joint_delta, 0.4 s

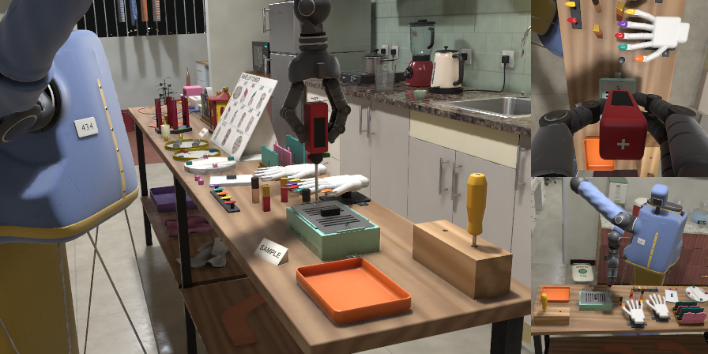R joints 131 22 -114 106 -71 34 141, 705 -30 1067, 1 3 -100, 85 52 2, 35, tips 0 -29 175, 15 29 178, -15 29 178. Torso joints 552. Base. Camera 950 -1260 1300, -27 93 -25, 96 27 -4

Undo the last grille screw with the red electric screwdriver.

R535486432421513550410485t500528489i500476492m500476492 T501 B500500500
